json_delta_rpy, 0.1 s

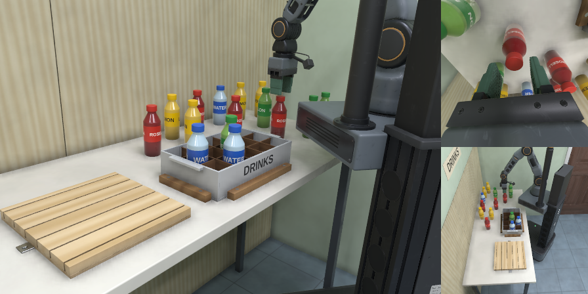R 373 172 166, 0 0 -100, -61 79 0, 48. Base. Camera -778 630 388, 92 -21 -33, -21 -98 4

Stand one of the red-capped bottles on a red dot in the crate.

{"arm": {"position": {"x": 0.1, "y": 0.1, "z": -7.9}, "grip": 0.45}}
